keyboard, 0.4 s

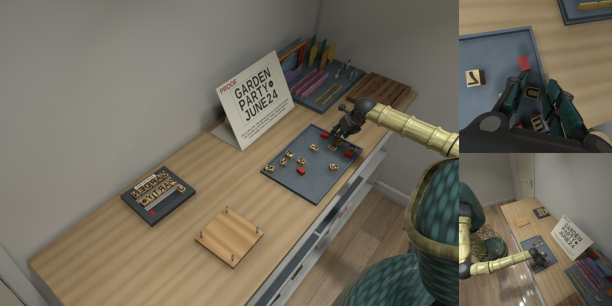R 491 1080 1206, -14 91 39, 94 0 34, 38. Base. Camera 1149, 0 71 71, 100 -1 0

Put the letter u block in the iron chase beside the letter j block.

> a1 f2 w1 q1
